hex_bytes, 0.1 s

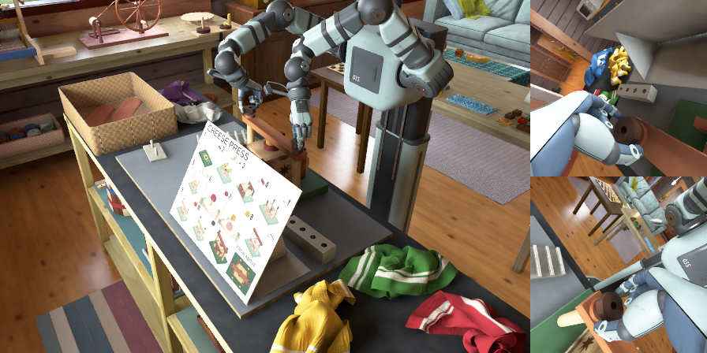R -51 597 1320, 0 100 0, 73 0 68, 30, tips 13 10 104, 13 69 105, 5 37 62, -8 34 55. L 90 597 1089, 0 100 1, -16 -1 99, 31, tips 12 -10 104, 13 -69 105, 5 -37 62, -9 -34 55. Base. Camera 1633, 0 55 84, 100 0 0

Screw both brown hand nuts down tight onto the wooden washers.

8028008067FF800809C748018308008007D1800800800800800800800808800801800800800C6F8037D0800803832800800800800800800800800800800
